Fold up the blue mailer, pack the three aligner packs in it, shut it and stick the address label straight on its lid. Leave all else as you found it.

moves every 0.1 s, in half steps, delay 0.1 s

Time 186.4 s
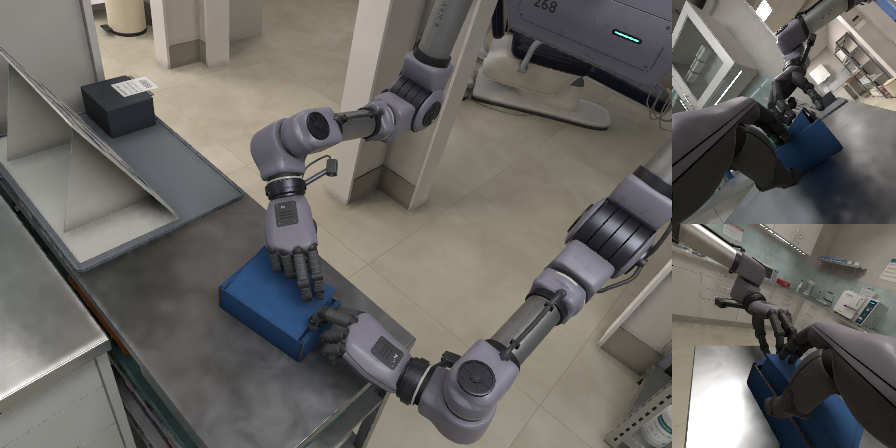C542 R511652381529592475506472404060t515510624i524583625m505586625r489540566l473538559e554615469 L519659359437568538555573460040t515482625i522431625m505423625r489460566l473462559e613608376

R502502501m500497500 Li499508498
L506508499i499507498
R503504502503498500500 L508518499497500495500i499506498
R502504504503496500500 L513528500493500492500i500505499
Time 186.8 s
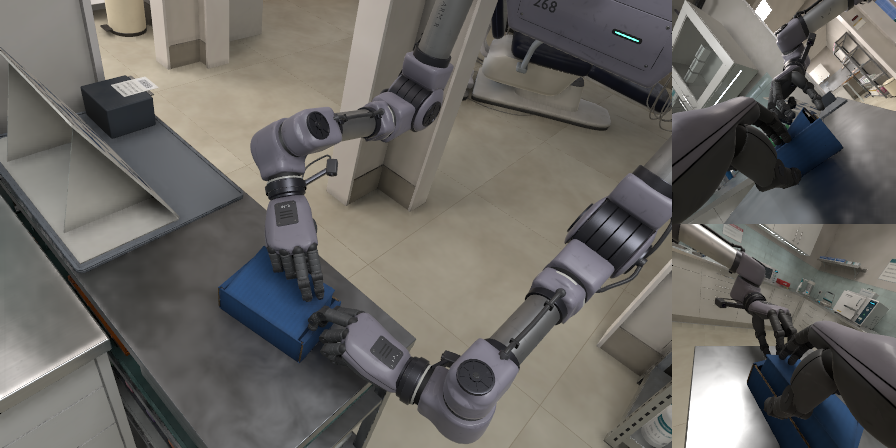C542 R511652381529592475505472404059t515510624i524583625m505584625r489540566l473538559e554615469 L519659359437568538555573459041t515482625i523430625m505423625r489460566l473462559e613608376

R502514507503492500500m500497500 L513528500493500492500i500506499m500501500
R503524512501490498500 Li499509499
R503530512501488498500
R503528512501488498500 Li499513498m500505499
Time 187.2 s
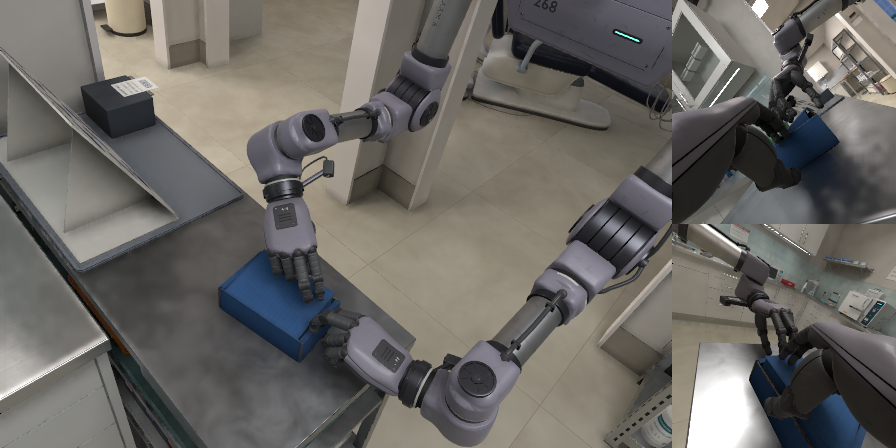C542 R511654382530593477510473404059t515510624i524583625m505584625r489540566l473538559e552615469 L520661358438570537556572458047t515482625i523422625m505420626r489460566l473462559e614608376

R502524507 Lm500506499
R503520505m500497500 Li499514498m500507499
R503520505 Lm500507499
R502518507504500501500 Li499514498m500508499
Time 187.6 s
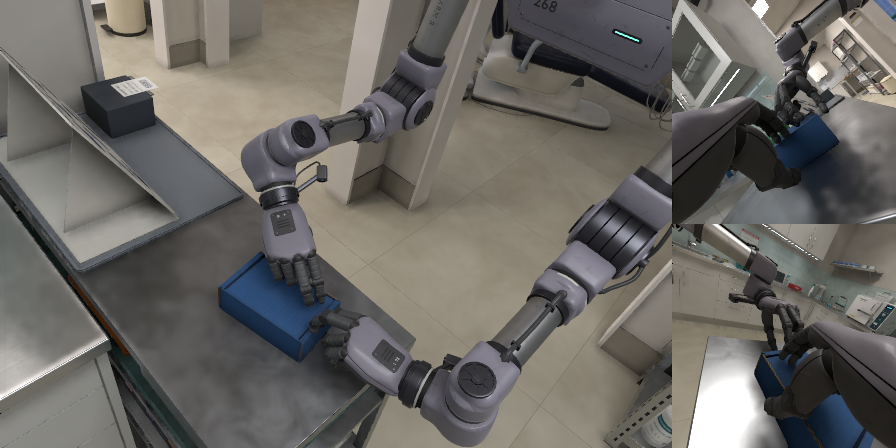C542 R511657382532592477515471405059t515510624i524583625m505584624r489540566l473538559e550614469 L520661358438569537556572458047t515483625i523422625m505420626r489460566l473462559e614608376

Rm500497502 Lm500509499
Li499515498m500509498
Rm500496503 L507518508m500510498
L505512509495498493500i499515498m500510498
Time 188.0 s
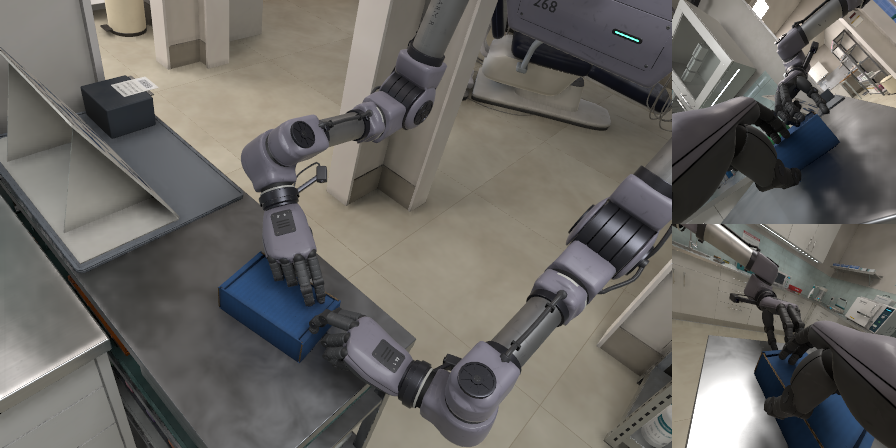C542 R511657382531592476516471406059t515510624i524583625m505584624r489540566l473538559e550614469 L520661358438569537555572458046t515483625i523422625m505421626r489460566l473462559e614608376

L503502512i499515498m500511498
R502514507 L507492511497498495500
R503508505 L512482504
R503492505m500496502 L522468495i499507499m500501500
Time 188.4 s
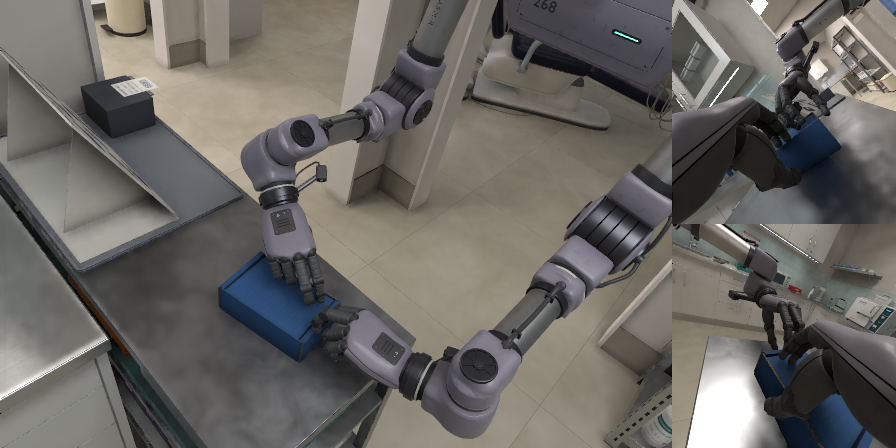C542 R511657383531592476516471406059t515510624i524583625m505585625r489540566l473538559e550615469 L520659359439571535557570458037t515483625i522431625m505430624r489460566l473462559e615609379

R503474505m500494502 L528454487i500495501m500494501
R503446505503502500500m500496500 L541454484i501489502m500493502
R498428506500504500500m500501499 L548452482i501489501m500495501
R479438507493510505500m500503498 L560454482500502497500
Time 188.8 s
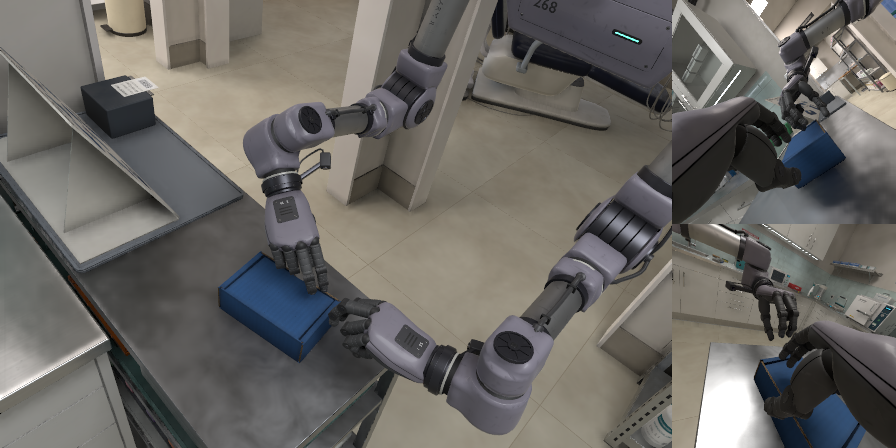C542 R511649384531593478515473405057t515510624i524583625m505580627r489540566l473538559e550615470 L527650356439572534558569457041t515482625i523428625m505425625r489460566l473462559e621612382

R456456504484518510500 L573454479498504493500
R438472504475524516500 L584456477497506490500
R429478503471528518500m500501500 L587456477499506489500
R428484501471530518500 L588456475497508488500
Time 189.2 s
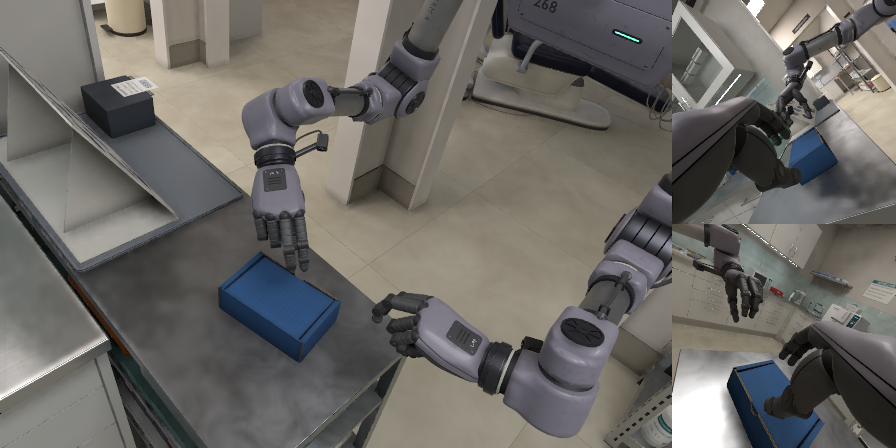C542 R501640385520591463505462408058t515510624i524583625m505583625r489540566l473538559e547614478 L542640352444575535560566455043t515482625i523424625m505424625r489460566l473462559e634614381

R426484500471530518500 L588454475497508488500
R426486500471530518500 L589454474499508489500
R430486501471530518500 L584458477499506489500
R453492501480522512500 L558472485
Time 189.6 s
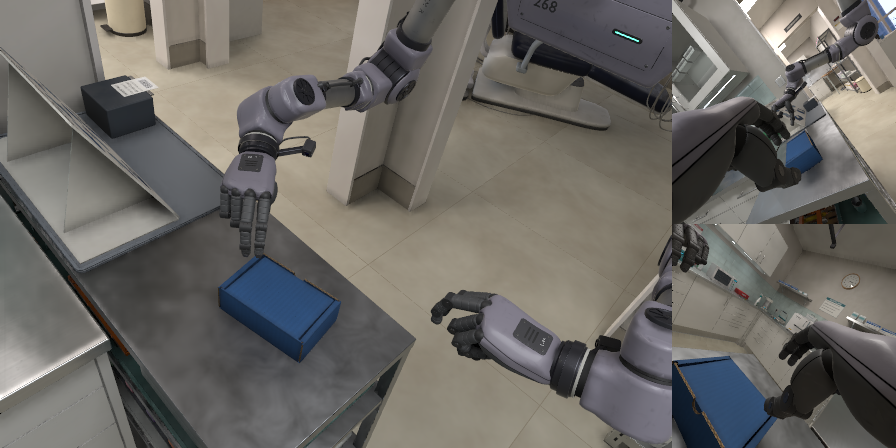C542 R486636384499583444492444418058t515510624i524583625m505583625r489540566l473538559e543612487 L561631347453581536563559450043t515482625i523424625m505424625r489460566l473462559e651612373

R479498501 L522490495500502497500
hold
L497500500
hold
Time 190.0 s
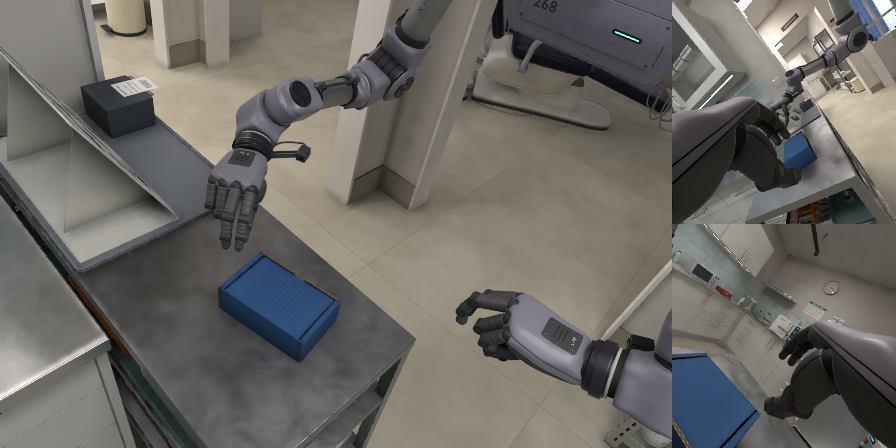C542 R481635384492579439489439422058t515510624i524583625m505583625r489540566l473538559e543611490 L566629345455582536564557449043t515482625i523424625m505424625r489460566l473462559e659610368

hold
R501500498
R501500496
hold
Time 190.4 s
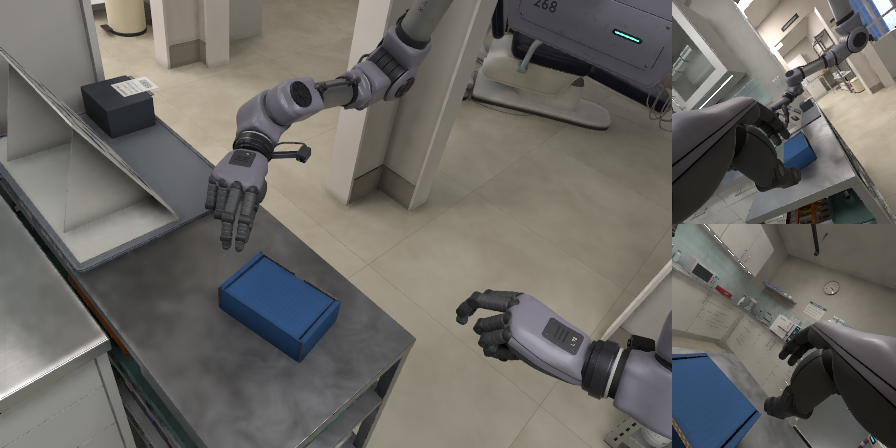C542 R481635384492579439489439422058t515510624i524583625m505583625r489540566l473538559e543611489 L566629345455582536564557449043t515482625i523424625m505424625r489460566l473462559e660610368

hold
hold
B501498498
B503491489
B506480476
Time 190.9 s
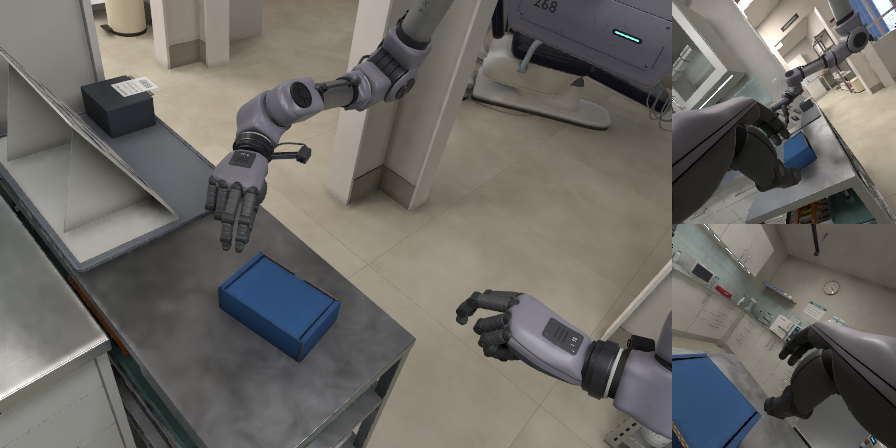C542 R481635384492579439489439422058t515510624i524583625m505583625r489540566l473538559e543611489 L566629345455582536564557449043t515482625i523424625m505424625r489460566l473462559e659610368

B508468462
B511457450
B513448440
B514441431
